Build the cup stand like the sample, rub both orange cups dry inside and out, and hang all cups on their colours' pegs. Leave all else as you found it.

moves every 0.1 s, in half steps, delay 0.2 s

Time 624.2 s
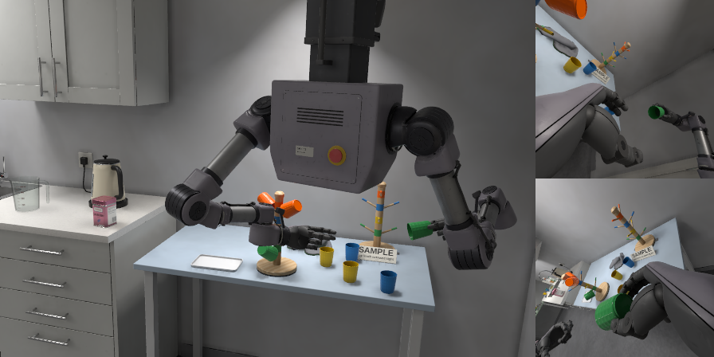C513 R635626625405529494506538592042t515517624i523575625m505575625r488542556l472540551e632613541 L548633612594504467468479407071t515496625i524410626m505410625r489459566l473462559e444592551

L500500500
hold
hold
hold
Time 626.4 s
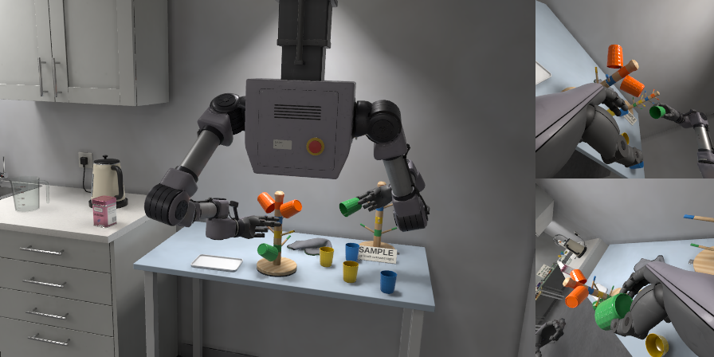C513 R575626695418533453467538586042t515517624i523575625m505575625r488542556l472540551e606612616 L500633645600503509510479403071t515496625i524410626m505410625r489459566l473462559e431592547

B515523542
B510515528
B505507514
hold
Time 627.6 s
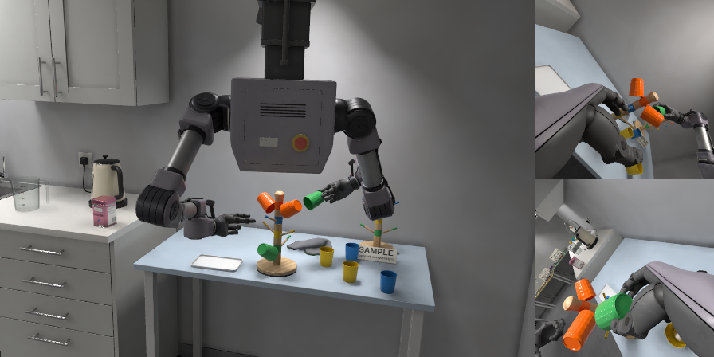C513 R550627709425534443456538581042t515517624i523575625m505575625r488542556l472540551e591613635 L483633650597503523523479405071t515496625i524410626m505410625r489459566l473462559e427592543

R479580509506498484500
R468588535506494484500
R460588552505490482500
R454576554504486483500
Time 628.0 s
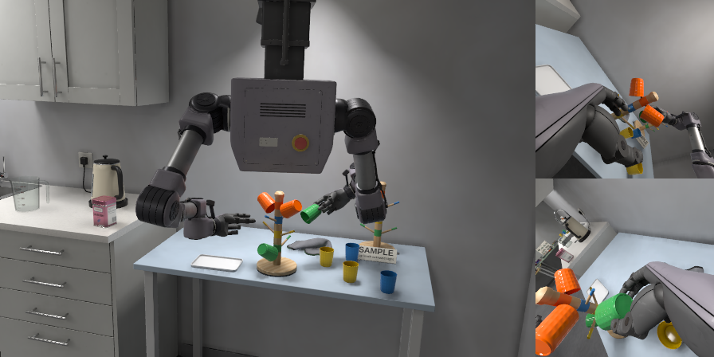C513 R545646712431545443458539582042t515517624i523575625m505575625r488542556l472540551e581615637 L482633650597503523523479405071t515496625i524410626m505410625r489459566l473462559e427592543

R457560547501484487500t502513498r500501499
R465540535501488490500
R475524524502492492500
R488512510501496494500
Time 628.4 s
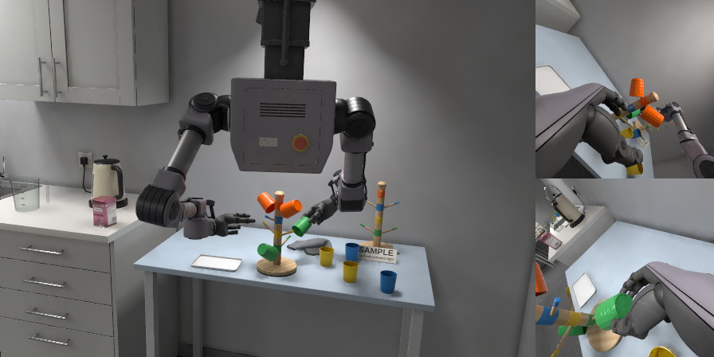C513 R538657720440550437454542578042t516517624i523575625m505575625r488543555l472540551e568609652 L482633650597503523523479405071t515496625i524410626m505410625r489459566l473462559e428592543

R495504503
hold
R500500500
hold
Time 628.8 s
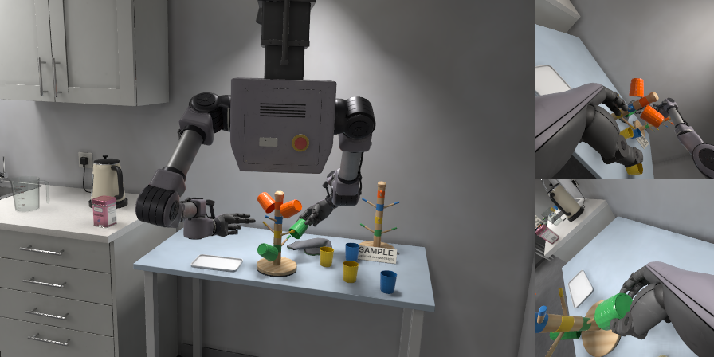C513 R536658722442551437453543577042t516517624i523575625m505575625r488543555l472540551e566607655 L482633650597503523523479405071t515496625i524410626m505410625r489459566l473462559e427592543

hold
hold
hold
R503500501
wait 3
R491506494501498497500
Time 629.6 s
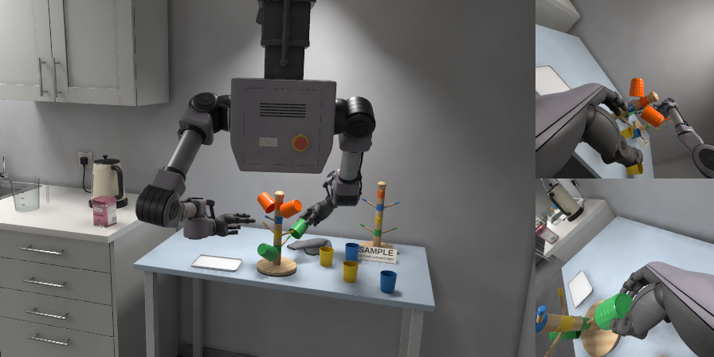C513 R537658722442552437453543577042t516517624i523575625m505575625r488543555l472540551e566607655 L482633650597503523523479405071t515496625i524410626m505410625r489459566l473462559e427592544

R482512488501496497500t500513498
R472520480501496497500
R472522475501496497500
R471524471
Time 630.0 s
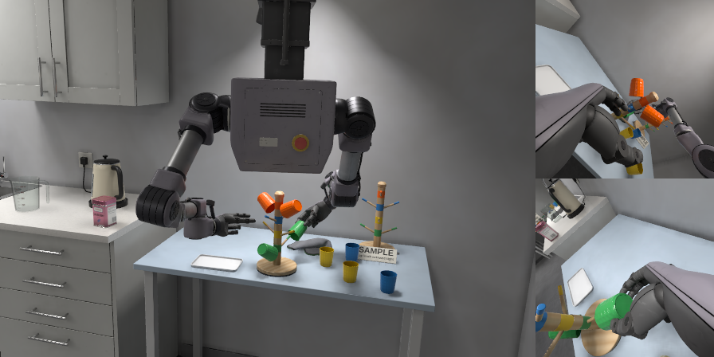C513 R534661719444553436453543577042t515517624i523575625m505575625r488543555l472540551e564609653 L482633650597503523523479405071t515496625i524410626m505410625r489459566l473462559e427592544

R470524469
R473526470
R477524472
R484518479
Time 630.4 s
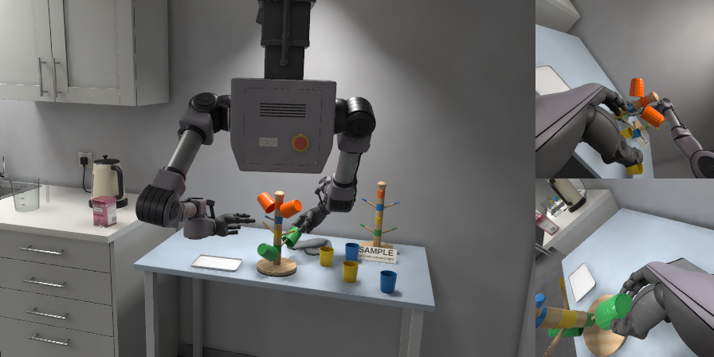C513 R528666713446553435452544576042t515517624i523575625m505575625r488543555l472540551e559612648 L482633650597503523523479405071t515496625i524410626m505410625r489459566l473462559e427592544

R489516486
R492512491
R494508494
hold
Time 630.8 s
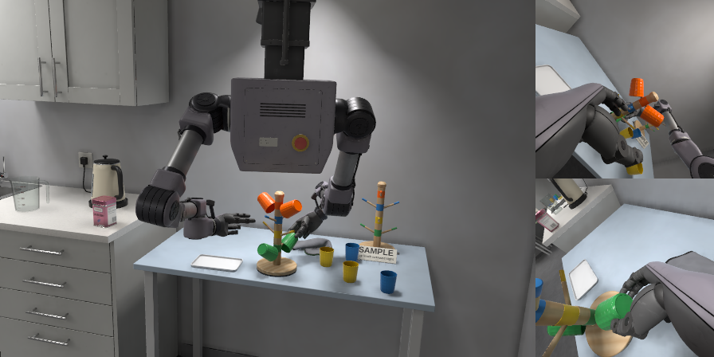C513 R525669710446553435452544576042t515517624i523575625m505575625r488543555l472540551e557614645 L482633650597503523523479405071t515496625i524410626m505410625r489459566l473462559e427592544

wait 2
Rt500507499i500497499m500497499
Rt500501500i500499500m500499500
Rt500499500i500501500m500501500
hold
